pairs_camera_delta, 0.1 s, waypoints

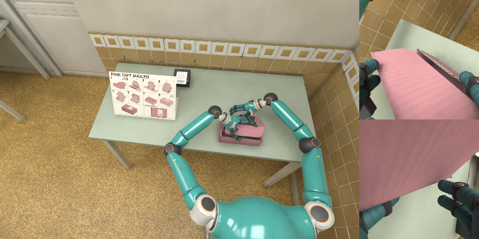R 348 -30 1269, -63 34 70, -77 -38 -52, 50, tips 0 -34 146, 12 33 147, -12 33 147. L 377 68 1145, 82 45 35, -57 70 43, 106, tips 0 63 146, 12 -61 147, -12 -60 147. Base. Camera 1174, -3 -51 -86

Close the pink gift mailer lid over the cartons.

R: position x=-1 y=+1 z=+0 rotation rx=-0.2 ry=-0.1 rz=+0.0 grip=-1 thumb thumb_x=+0 thumb_y=+0 thumb_z=+0 index index_x=+0 index_y=+0 index_z=+0 middle middle_x=+0 middle_y=+1 middle_z=+0 | L: position x=+0 y=-1 z=+2 rotation rx=-0.4 ry=+0.6 rz=+0.5 grip=-8 thumb thumb_x=+0 thumb_y=-8 thumb_z=+1 index index_x=+0 index_y=+4 index_z=+0 middle middle_x=+0 middle_y=+5 middle_z=+0 | base forward=+0 left=+0 turn_left=+0.0
